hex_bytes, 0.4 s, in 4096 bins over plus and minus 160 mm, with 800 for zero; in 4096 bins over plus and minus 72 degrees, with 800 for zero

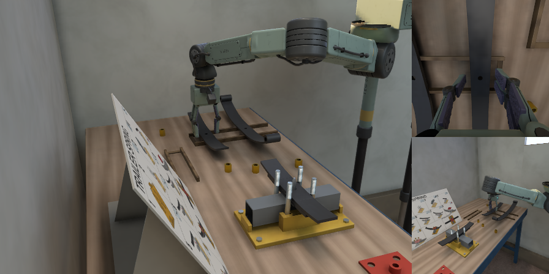R -16 478 1205, -1 100 1, -96 -1 -27, 59. Base. Camera 515, -1 39 92, 100 3 0

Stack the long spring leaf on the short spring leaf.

80280183480080080082B800800800
